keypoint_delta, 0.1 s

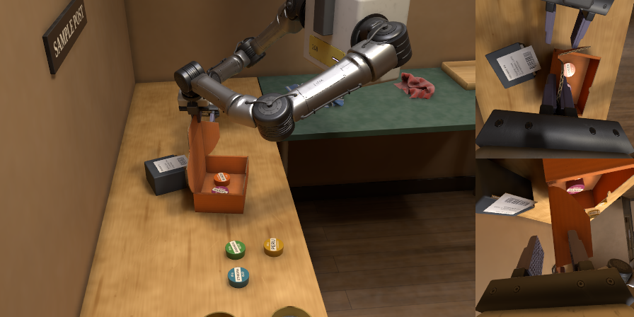R -135 808 1570, -6 59 -81, 100 0 -8, 40. L -149 731 1489, 4 94 35, 100 -1 -9, 2. Base. Camera 985, -1 51 86, 100 2 0

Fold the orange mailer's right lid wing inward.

R506501473497499500506499499 L501500499491500502500499500 B500500500
